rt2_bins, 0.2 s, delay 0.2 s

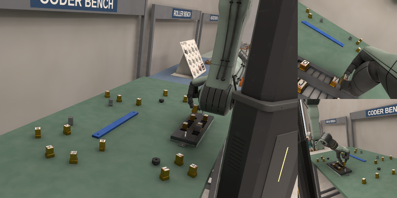R 308 -109 942, -1 14 -99, 84 53 6, 4, tips 20 40 148, 21 71 150, 8 53 77, -13 51 68. Base. Camera -538 701 1323, 79 -53 -31, -53 -85 9

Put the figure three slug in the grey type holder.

0 129 128 118 126 132 123 255 128 128 128 128 128 128 128 128 128 128 128 128 128 128 128
